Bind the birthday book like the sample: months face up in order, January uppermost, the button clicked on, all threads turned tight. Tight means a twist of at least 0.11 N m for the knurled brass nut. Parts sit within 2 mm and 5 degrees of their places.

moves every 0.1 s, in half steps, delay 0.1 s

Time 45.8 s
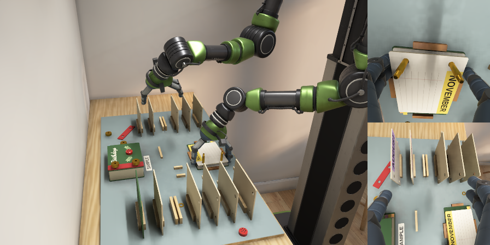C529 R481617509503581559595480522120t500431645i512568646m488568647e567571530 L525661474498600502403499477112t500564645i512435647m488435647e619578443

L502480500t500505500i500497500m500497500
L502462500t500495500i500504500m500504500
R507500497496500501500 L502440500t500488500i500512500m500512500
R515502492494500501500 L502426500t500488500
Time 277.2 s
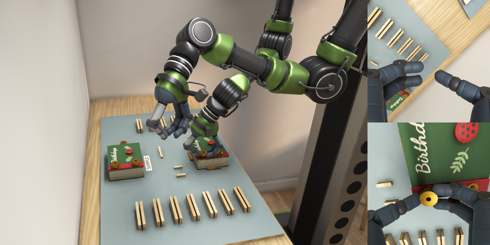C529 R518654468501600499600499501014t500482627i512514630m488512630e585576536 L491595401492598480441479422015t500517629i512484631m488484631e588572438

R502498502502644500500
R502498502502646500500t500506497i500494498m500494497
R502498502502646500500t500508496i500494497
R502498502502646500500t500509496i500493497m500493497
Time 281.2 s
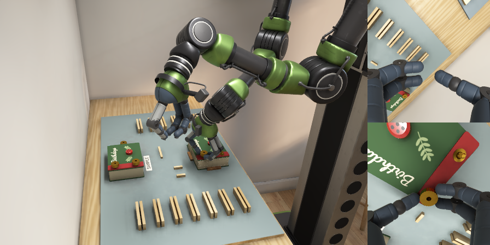C529 R518654468502600500592499461021t500479629i512518630m488516630e581575529 L492595401492598480441479422015t500517629i512484631m488484631e588572438

R502498502498360502500t500503501i500496500m500496500
R500498502497384504500t500499501m500495500
R498498500495418503500
R500498500498472502500t500501500i500500499m500501500
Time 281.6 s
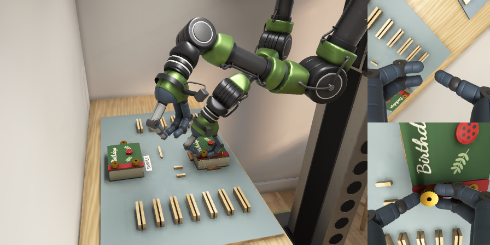C529 R518654468501600501594499533019t500479630i512516631m488514631e587577539 L492595401492598480441479422015t500517629i512484631m488484631e588572438

R500498500498524500500t500506497i500498498m500498498
R502500502500576500500t500510495i500494497m500495497
R502500502500614500500t500512493i500492496m500492496
R502498502502636500500t500510495
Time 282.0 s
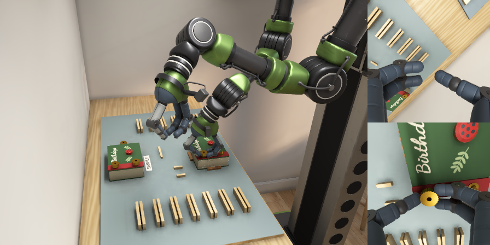C529 R518654468501600500600499501015t500482628i512515630m488513629e585576536 L491595401492598480441479422015t500517629i512484631m488484631e588572438

R500498502502644502500i500492497
R502498502502646502500
R502496500502646502500
R502496500502646500500
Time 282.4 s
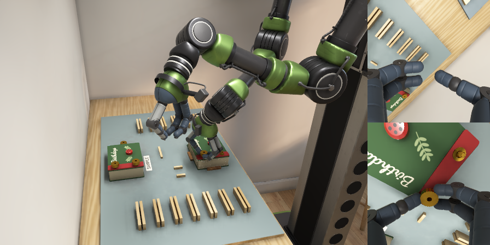C529 R518654468500600499564499423014t500482628i512515630m488513629e577572523 L491595401492598480441479422015t500517629i512484631m488484631e588572438

R502496500502640498500
R502496502502616498500
R502496502502582498500t500507496i500494497m500496498
R502496502500530498500t500503499i500498499m500498499
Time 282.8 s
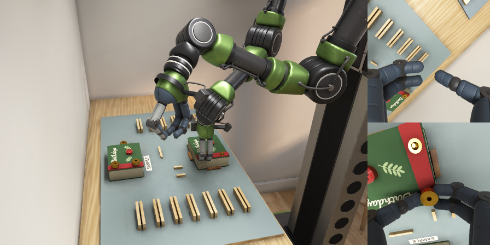C529 R518654468500600500496500400014t500482628i512515630m488513629e568566514 L491595401492598480441479422015t500517629i512484631m488484631e588572438

R502496500500478500500t500499500i500501500m500501500
R502498500498424500500t500498500i500502500m500502500
R502498500498386500500t500497500i500502500m500503500
R502498502500364500500
